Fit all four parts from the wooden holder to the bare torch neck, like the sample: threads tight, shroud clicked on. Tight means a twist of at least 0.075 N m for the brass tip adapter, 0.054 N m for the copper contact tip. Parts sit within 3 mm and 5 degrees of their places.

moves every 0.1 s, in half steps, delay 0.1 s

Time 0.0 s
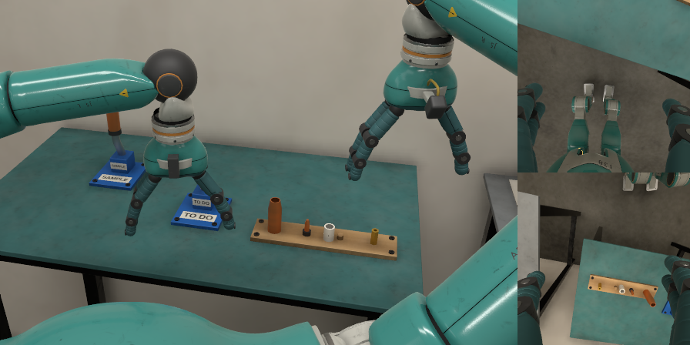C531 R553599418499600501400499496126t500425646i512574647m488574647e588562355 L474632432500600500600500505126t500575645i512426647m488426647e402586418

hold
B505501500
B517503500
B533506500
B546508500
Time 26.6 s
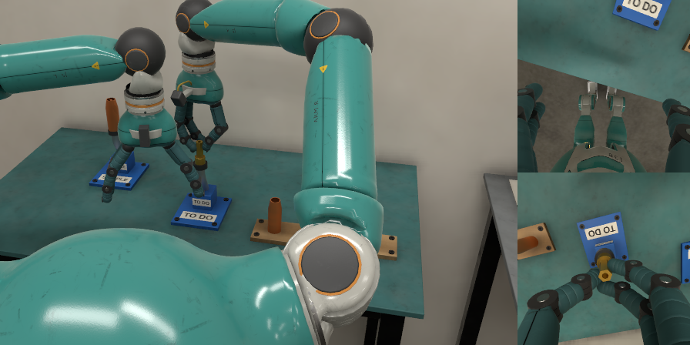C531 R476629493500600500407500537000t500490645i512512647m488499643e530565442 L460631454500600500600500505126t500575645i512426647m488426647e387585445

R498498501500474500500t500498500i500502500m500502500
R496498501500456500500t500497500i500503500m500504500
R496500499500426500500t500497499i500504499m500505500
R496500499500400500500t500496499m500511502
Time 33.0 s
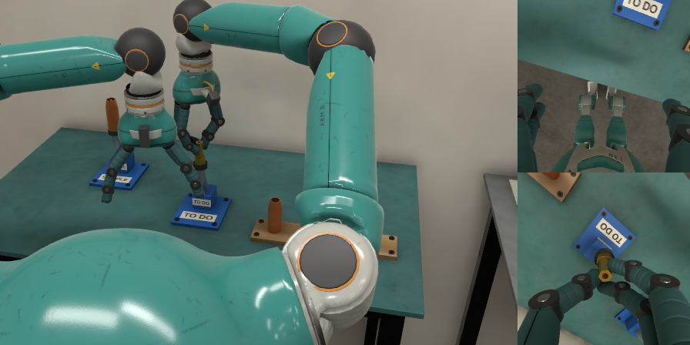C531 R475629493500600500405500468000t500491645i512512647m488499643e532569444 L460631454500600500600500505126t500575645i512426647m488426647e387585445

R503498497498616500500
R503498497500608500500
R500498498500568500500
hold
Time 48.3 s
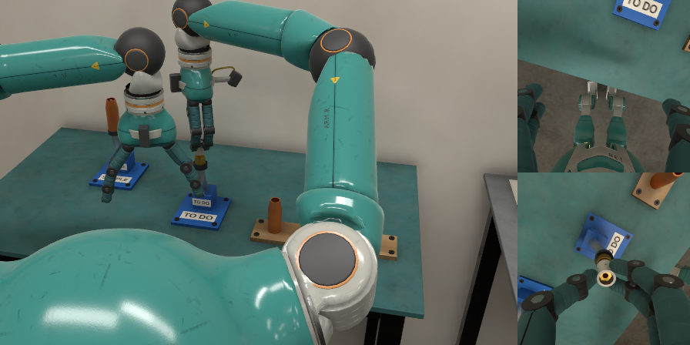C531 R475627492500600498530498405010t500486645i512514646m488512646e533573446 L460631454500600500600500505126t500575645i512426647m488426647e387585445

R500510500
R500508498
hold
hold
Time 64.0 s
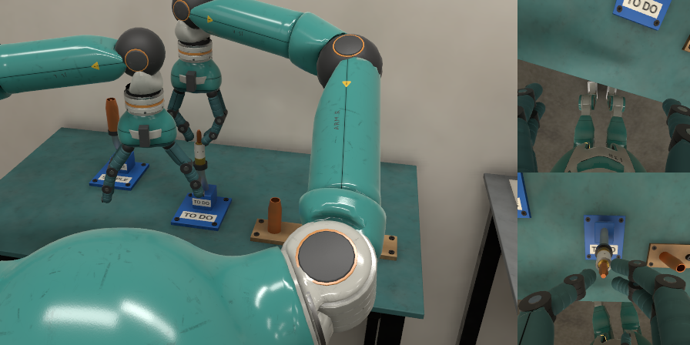C531 R476622490500600500600500509016t500483645i512516647m488516647e536576447 L460631454500600500600500505126t500575645i512426647m488426647e387585445

R506500501500380500500
R505500503500380500500
R503502505500380500500e501512504
R503502505500380500500
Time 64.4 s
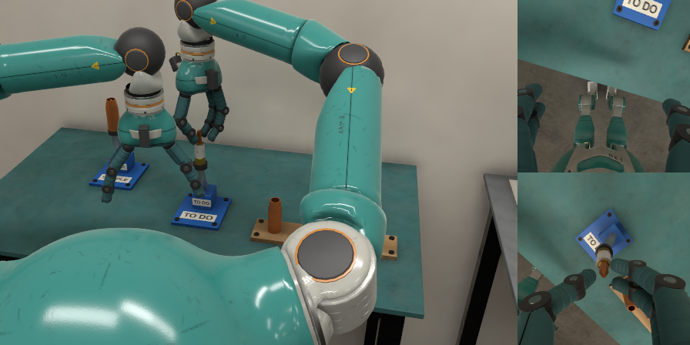C531 R477623491500600500556500583016t500483645i512516647m488516647e537580449 L460631454500600500600500505126t500575645i512426647m488426647e387585445

R501500504500380500500
R501500504500380502500
R501500506500388502500
R499500504500428500500
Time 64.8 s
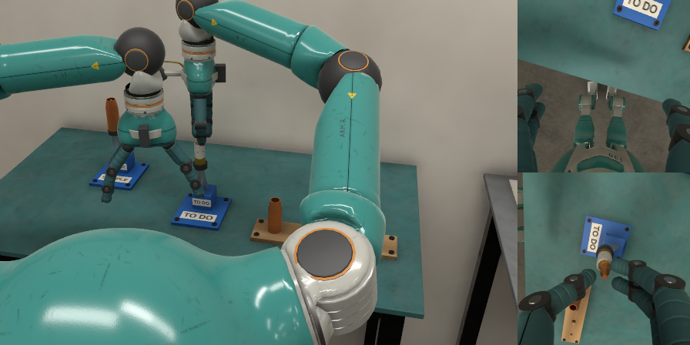C531 R477622492500600500474500597016t500483645i512516647m488516647e537583450 L460631454500600500600500505126t500575645i512426647m488426647e387585445

hold
R500500500500496500500
hold
Rt500504500i500496500m500496500
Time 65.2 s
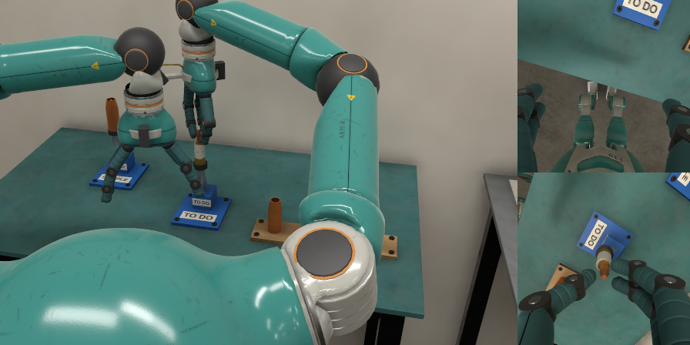C531 R477623492500600500463500593016t500483645i512516647m488516647e537584451 L460631454500600500600500505126t500575645i512426647m488426647e387585445

R500500500500502500500i500495500m500495500
R500500500500506500500t500504500i500495500m500495500
R500500500500508500500t500504500i500495500m500495500
R500500498500508500500t500504500i500495500m500495500
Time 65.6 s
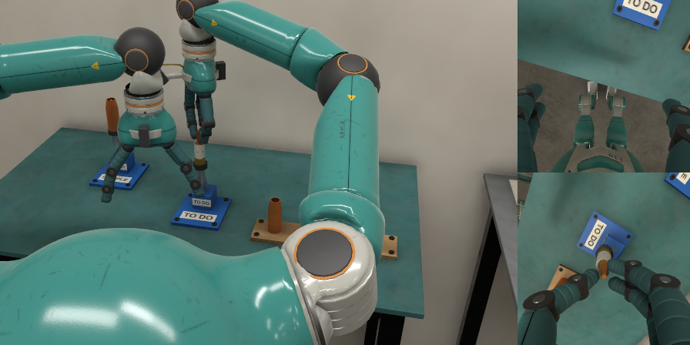C531 R477623492500600500466500594006t500487645i512511647m488511647e537584451 L460631454500600500600500505126t500575645i512426647m488426647e387585445

R500500498500506500500t500504500i500497500m500495500
R500500500500508500500t500504500i500500499m500494499
R500500498500518500500t500501500i500497499m500499500
R499500498500534500500t500504498i500493498m500497499e501490496
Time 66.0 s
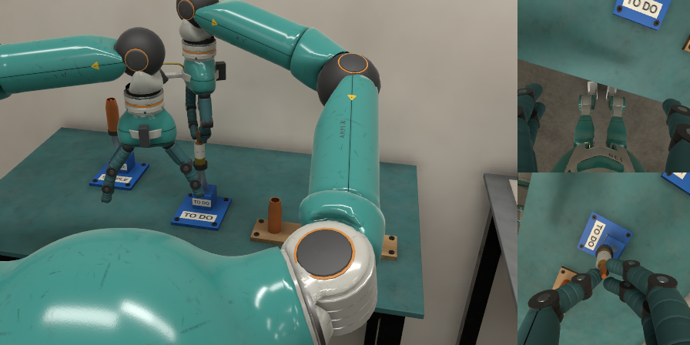C531 R477623492500600500474500596001t500490646i512511647m488506646e537584450 L460631454500600500600500505126t500575645i512426647m488426647e387585445

R499500498500568500500t500507496i500490496m500496497
R499500496500600498500t500504498i500493498m500498499
R499500494500616498500t500504498m500499499
R497500495500620500500t500505498i500493498m500499500e500480492
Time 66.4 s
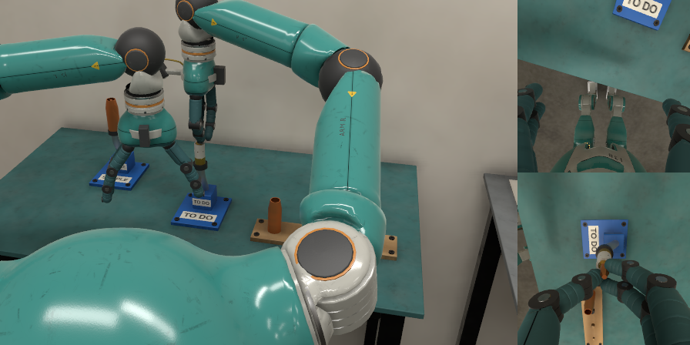C531 R477623491500600500537500593000t500491645i512510647m488504645e537581449 L460631454500600500600500505126t500575645i512426647m488426647e387585445

R497500495500622500500t500506497i500492496m500498499
R497498497498620500500t500507496i500491496m500497498
R497500497498620500500t500509496i500490496m500497498
R494500499500620500500t500510496i500490496m500496499e494480492
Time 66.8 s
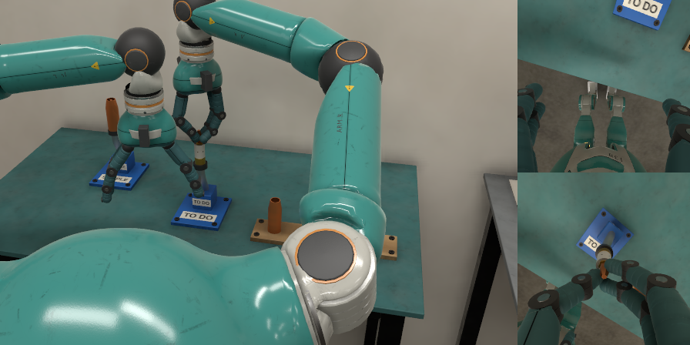C531 R476623490500600500596500529000t500491644i512509647m488502644e537578448 L460631454500600500600500505126t500575645i512426647m488426647e387585445

R496498499500622500500m500497499
R496498501500620500500
R496500501498620500500t500510495i500489495
R497500503498620500500e488480491
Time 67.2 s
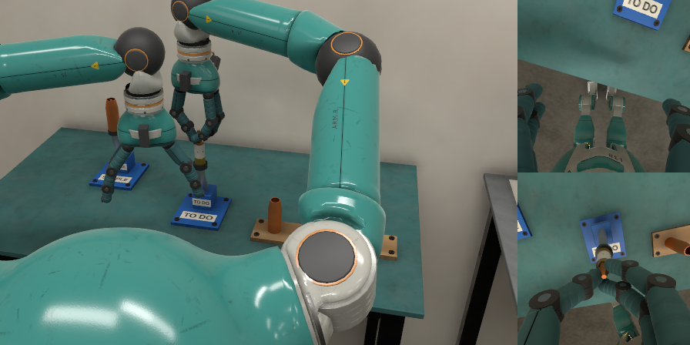C531 R475623491500600500583500444000t500491645i512509647m488501644e535574446 L460631454500600500600500505126t500575645i512426647m488426647e387585445

R497500503500622498500
R499498504500622498500
R499498504500620500500
R501500504498620500500
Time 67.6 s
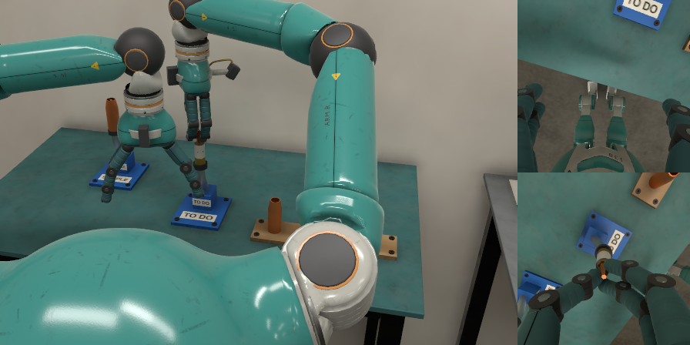C531 R474623492500600500509500400000t500491645i512509647m488501644e533570445 L460631454500600500600500505126t500575645i512426647m488426647e387585445

R501500502498620500500e488480489
R503498503500620500500
R503498503500620500500
R504500501498622500500
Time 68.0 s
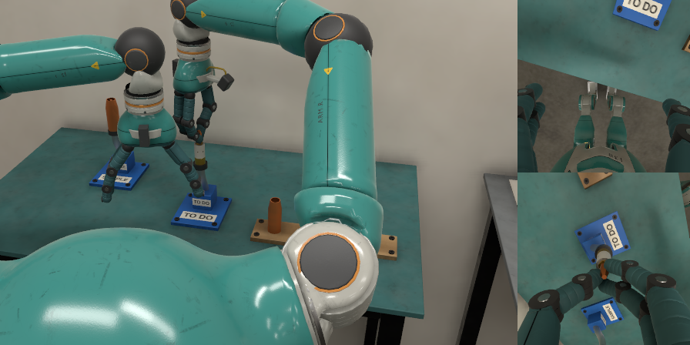C531 R475623493500600500428500430000t500491645i512509647m488501644e530566443 L460631454500600500600500505126t500575645i512426647m488426647e387585445

R504498501498622500500
R504498499500620498500e487476485
R505498497500620498500
R505498497500612500500
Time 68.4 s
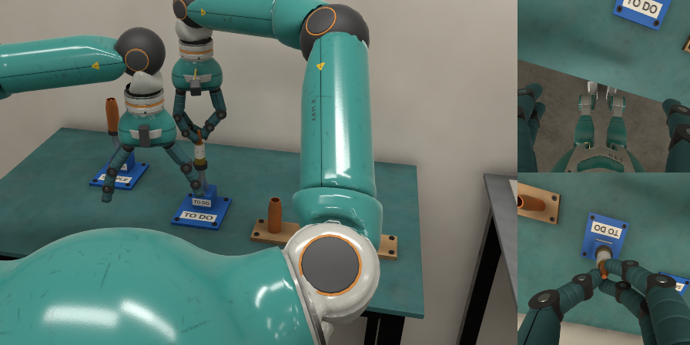C531 R476623493500600500401500512000t500492645i512509647m488501644e528562440 L460631454500600500600500505126t500575645i512426647m488426647e387585445

R502498499500570500500
R500498498500526500500
Rt500508496i500491496
Rt500505498i500493498m500501501
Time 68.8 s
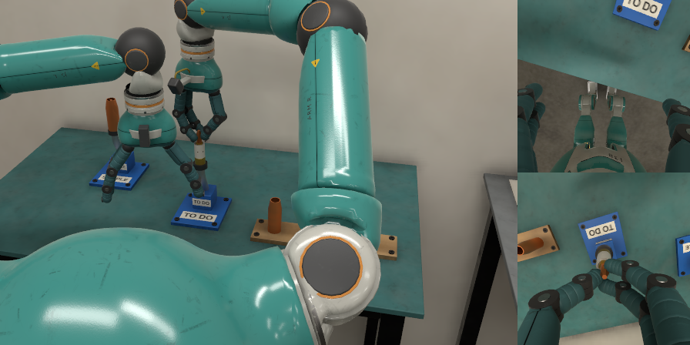C531 R476623493500600500409500542000t500492645i512509647m488501644e528561439 L460631454500600500600500505126t500575645i512426647m488426647e387585445

Rt500504498i500495498m500501500
R498498500500496500500t500502499i500498499m500500499
R498500500500490500500t500499500i500500499m500500499
R498500500500474500500t500498500i500502500m500502500
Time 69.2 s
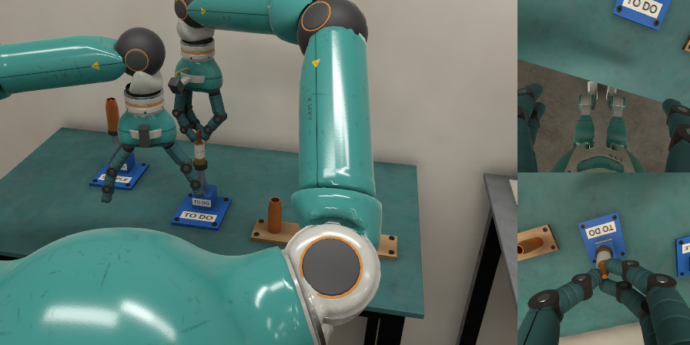C531 R476623493500600500408500539000t500490645i512510647m488502644e528561439 L460631454500600500600500505126t500575645i512426647m488426647e387585445

R498500500500456500500t500497500i500503500m500503501
R498500501500426500500t500496500i500504500m500505501
R496500501500400500500t500495500i500504500m500509502
R496500499500388500500m500509502e506516510
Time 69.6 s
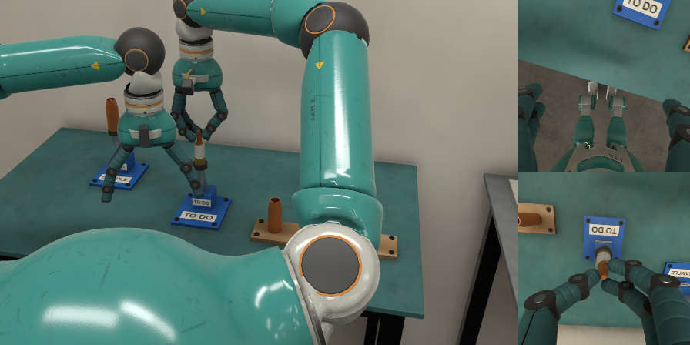C531 R475623493500600500401500489007t500486645i512513647m488506645e529564441 L460631454500600500600500505126t500575645i512426647m488426647e387585445

R496502499500386500500t500498500m500508501
R495500497500384500500m500505501
R497500497502384500500
R499500496502384500500
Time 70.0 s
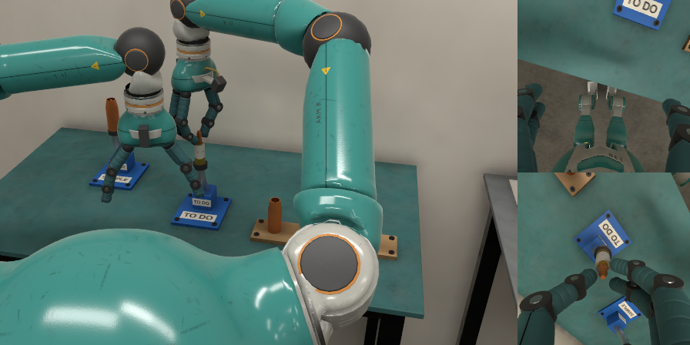C531 R474623492500600500443500418013t500484645i512515647m488514646e531567443 L460631454500600500600500505126t500575645i512426647m488426647e387585445

R499502496500386500500
R497500495500386500500e506512508
R499500496500384500500
R501500494500384502500
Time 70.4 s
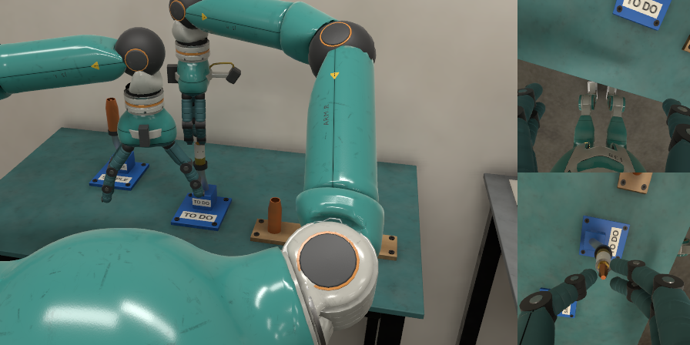C531 R474623491500600500524500403013t500484645i512515647m488514646e533571445 L460631454500600500600500505126t500575645i512426647m488426647e387585445

R503502495500384502500
R503500497500384500500
R503500497502386500500e507510504
R505500497502386500500
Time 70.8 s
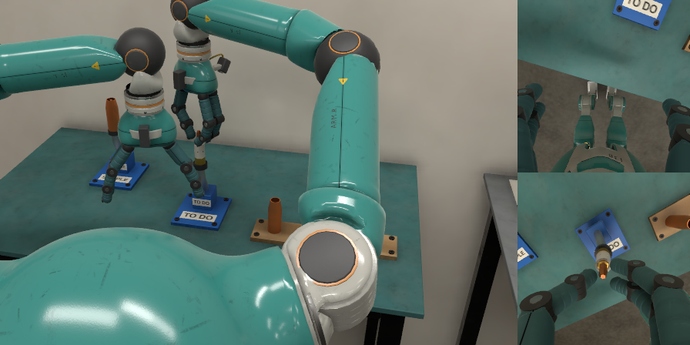C531 R475623491500600500589500454013t500484645i512515647m488514646e535575447 L460631454500600500600500505126t500575645i512426647m488426647e387585445

R505498497500384500500
R506500499500384500500
R506502501500384500500
R505500503500384502500e505512505
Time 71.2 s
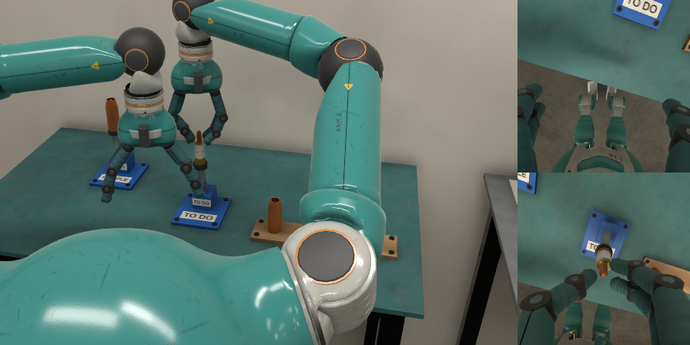C531 R476623490500600500593500537013t500484645i512515647m488514646e537578448 L460631454500600500600500505126t500575645i512426647m488426647e387585445

R503502503500392500500
R501500502500432500500
hold
hold
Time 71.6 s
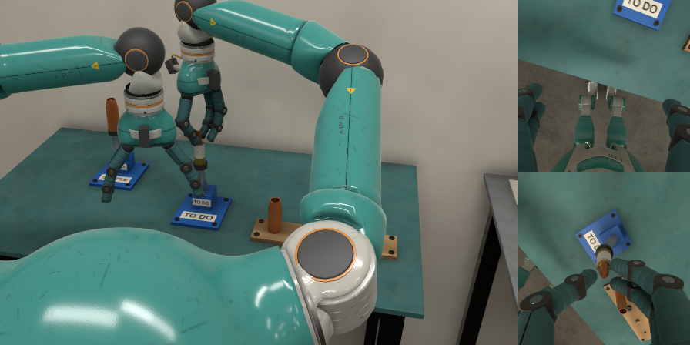C531 R477623491500600500562500578013t500484645i512515647m488514646e537580449 L460631454500600500600500505126t500575645i512426647m488426647e387585445

R500500498500500500500
hold
R500500500
Rt500503500i500495499m500496500
R500500500500504500500t500504500i500494499
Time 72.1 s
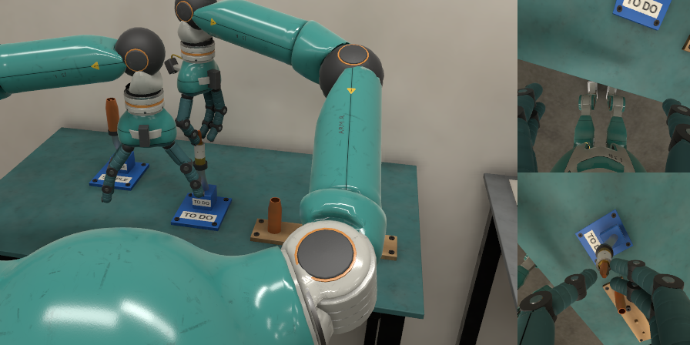C531 R477623491500600500562500578013t500484645i512514647m488514646e537580449 L460631454500600500600500505126t500575645i512426647m488426647e387585445

R500500500500506500500t500504500m500495500
R500500500500506500500t500504500i500495500m500495500
R498500500500506500500t500504500i500501500m500495500
R498500500500508500500t500504500i500501500m500495500
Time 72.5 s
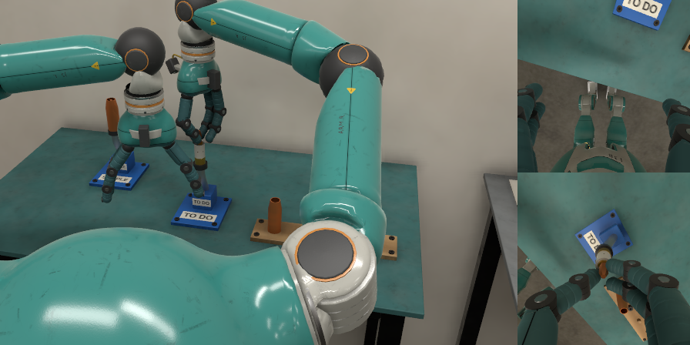C531 R477623491500600500566500575003t500489645i512510647m488508647e537580449 L460631454500600500600500505126t500575645i512426647m488426647e387585445

R498500500500510500500t500500501i500499499m500498500
R500500500500518500500t500503498i500494498m500498498
R500500500500532500500t500507496i500491497m500496497
R499500498500564500500
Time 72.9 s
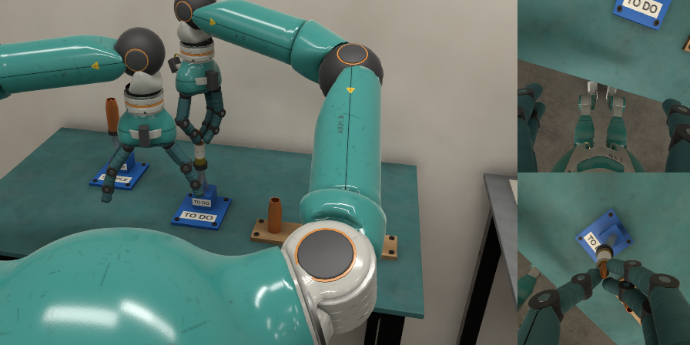C531 R476623491500600500576500565000t500491645i512510646m488504645e537579449 L460631454500600500600500505126t500575645i512426647m488426647e387585445

R495500497500596500500t500507497m500497499
R494498499500612500500t500507497e494478490
R494498499500614500500t500508496i500492497m500497499
R496498501500616500500t500509496i500491497m500497499
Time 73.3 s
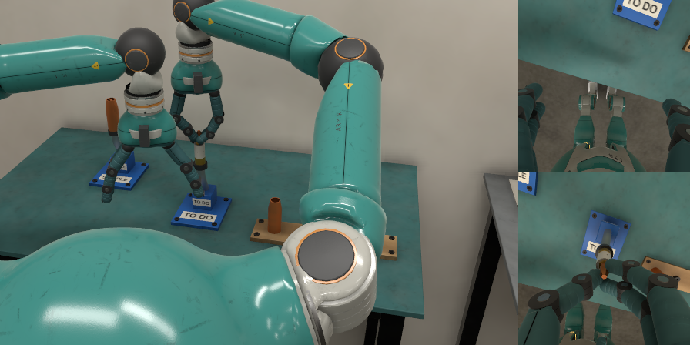C531 R475623490500600500600500494000t500492644i512510646m488502644e536576447 L460631454500600500600500505126t500575645i512426647m488426647e387585445

R496498501498616500500m500497499
R495498503498616500500
R497500503500614498500t500510496m500497499e488480491
R497500503500614498500i500490497
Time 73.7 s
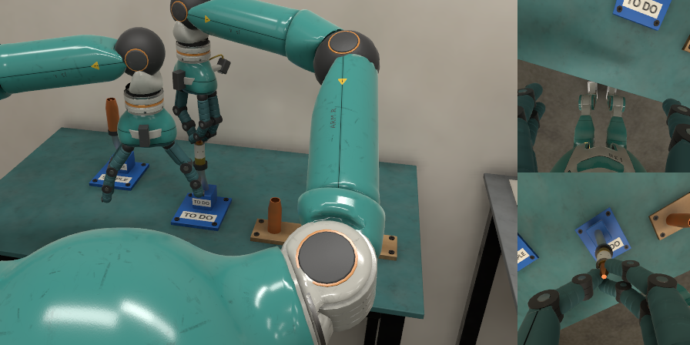C531 R474623491500600500562500421000t500492645i512509647m488501644e534573446 L460631454500600500600500505126t500575645i512426647m488426647e387585445

R499498504500614500500
R501500504498614500500
R501500504498616500500e488480489
R503500503500616500500
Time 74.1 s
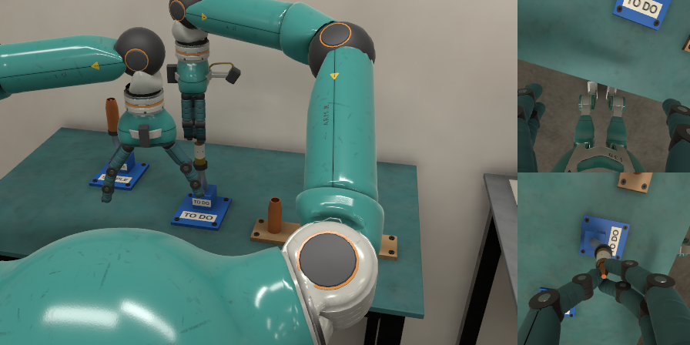C531 R474623492500600500482500402000t500491645i512509647m488501644e532569444 L460631454500600500600500505126t500575645i512426647m488426647e387585445

R503500503500616498500
R504500501498614500500
R504500501500614500500
R506500499500614500500
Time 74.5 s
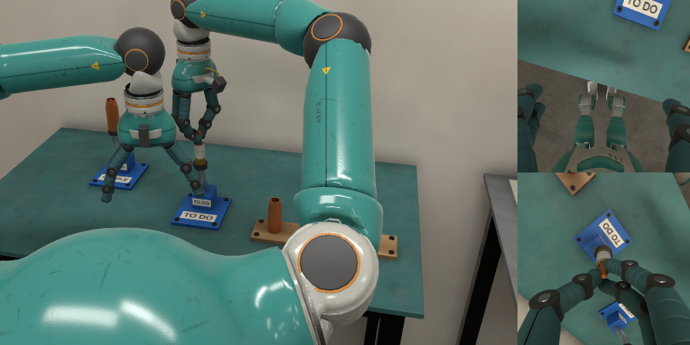C531 R475623493500600500414500449000t500491645i512509647m488501644e530566442 L460631454500600500600500505126t500575645i512426647m488426647e387585445

R504500499498614500500e487478485
R505500497498614500500
R505500497500608498500
R503500497500568500500i500490495
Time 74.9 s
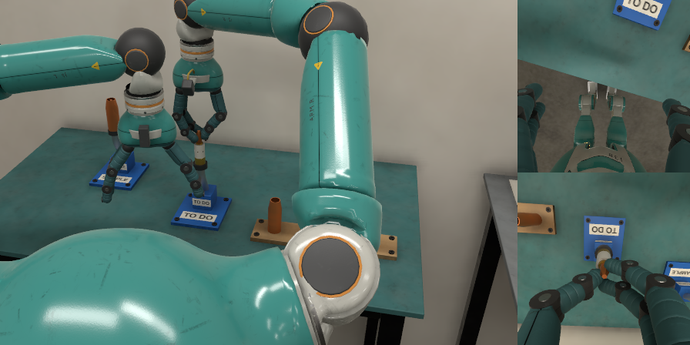C531 R476623493500600500404500528000t500492645i512509647m488501644e528561439 L460631454500600500600500505126t500575645i512426647m488426647e387585445

R500500498500526500500
hold
hold
R499498498500494500500t500507497i500492497m500498499
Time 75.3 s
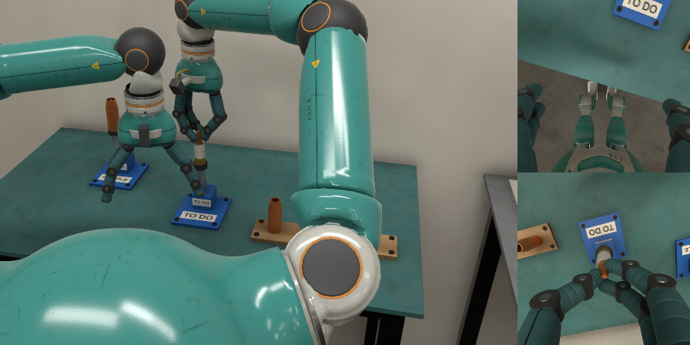C531 R476623493500600500408500539000t500492645i512509647m488501644e528561439 L460631454500600500600500505126t500575645i512426647m488426647e387585445

R498498500500488500500t500502499i500497499m500499500
R498500500500474500500t500499500i500501500m500501500
R496500499500456500500t500498500i500502500m500502500
R496500499500426500500t500497500i500503500m500504500
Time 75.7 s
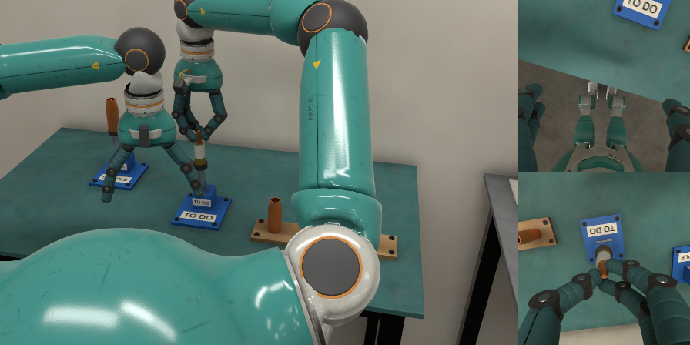C531 R476623493500600500402500521000t500490645i512511647m488502644e528562439 L460631454500600500600500505126t500575645i512426647m488426647e387585445

R496500499500400500500t500496500i500504500m500505500
R496500501500388500500t500495500m500509502
R494500499500386500500t500495500m500509502
R494500499500386500500t500498500m500508502e504514509
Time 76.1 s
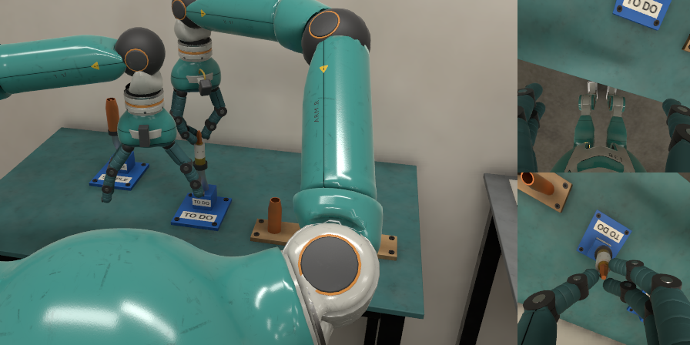C531 R475623493500600500416500446010t500485646i512514647m488509645e530566442 L460631454500600500600500505126t500575645i512426647m488426647e387585445

R497502497500384500500i500501499
R497500495500384502500
R499502496500386502500
R499500496502386500500m500501500
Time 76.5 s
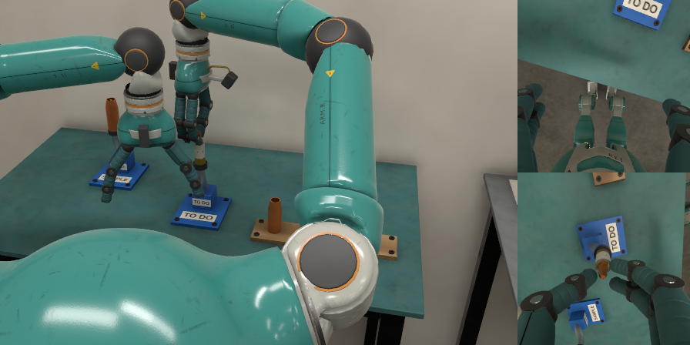C531 R474623492500600500485500401013t500484645i512515646m488514646e532570445 L460631454500600500600500505126t500575645i512426647m488426647e387585445

R501500494502384500500
R501500494500384500500e509512504
R503500495500386500500
R503500497500386500500
